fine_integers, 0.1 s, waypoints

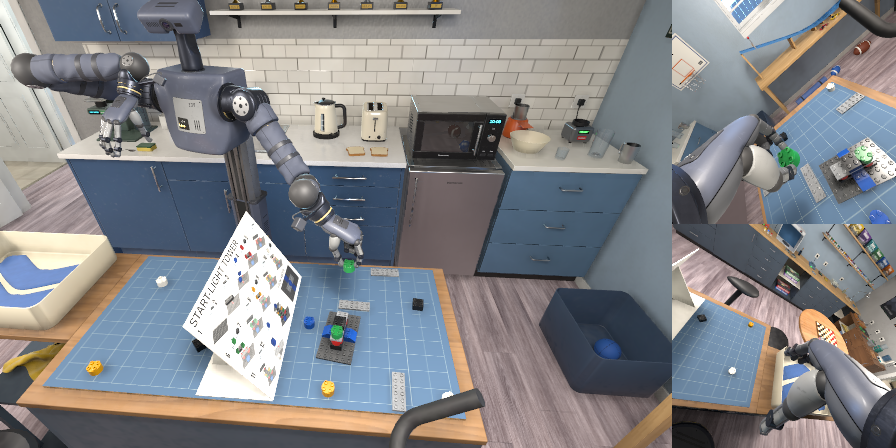R 374 11 447, 0 0 -100, 100 0 0, 96, tips 15 -12 123, 21 106 124, 4 106 125, -13 107 122, -28 104 102. L 392 691 220, 3 9 -100, 14 -99 -8, 13, tips 15 -28 124, 15 -68 125, 7 -45 63, -10 -43 56, -22 -42 51. Base. Camera 1028 910 819, -76 -30 -57, -36 93 -1
37355,1097,44692,22210,22216,22,9600,1494,-1205,12306,2111,10566,12424,395,10633,12532,-1255,10669,12163,-2816,10436,10223,39179,69065,22023,-30471,-2098,-498,1317,1510,-2824,12406,1466,-6785,12478,651,-4497,6267,-998,-4265,5593,-2193,-4207,5084,0,0,0

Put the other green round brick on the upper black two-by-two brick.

37336,1075,44690,22216,22225,12,9600,1492,-1200,12307,2112,10562,12425,393,10631,12533,-1256,10666,12164,-2816,10434,10224,43431,69246,14859,-31279,-2258,-75,78,1936,-6360,10837,2153,-3221,10852,653,-4371,6353,-1047,-4216,5662,-2119,-4109,5150,-1,0,0
